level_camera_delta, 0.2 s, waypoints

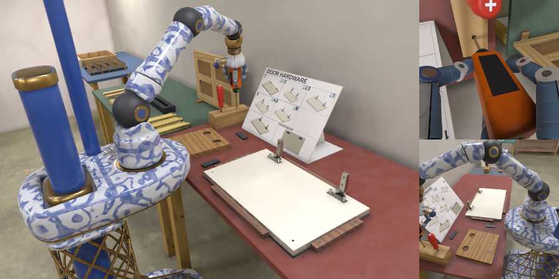R 92 404 1449, 4 94 34, 10 -34 93, 40, tips 0 -30 145, 27 16 145, -20 11 145. Base. Camera 610, -3 43 90, 100 8 0

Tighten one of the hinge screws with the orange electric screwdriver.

R499476501500500500485t500532484i462477474m536481473 B500500500
